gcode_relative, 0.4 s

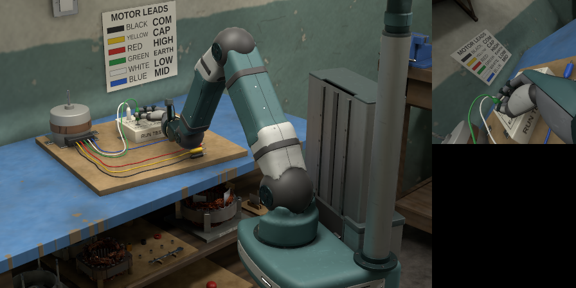R 198 -651 93, 72 -69 -3, -69 -71 -10, 6, tips 15 35 124, 24 55 125, 5 57 125. Base. Camera 706 1190 760, -35 -86 -37, -93 38 0

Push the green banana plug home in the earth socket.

G91 G1 X0.0 Y-0.2 Z-10.7 A-0.2 B0.0 C-0.1 S0.0
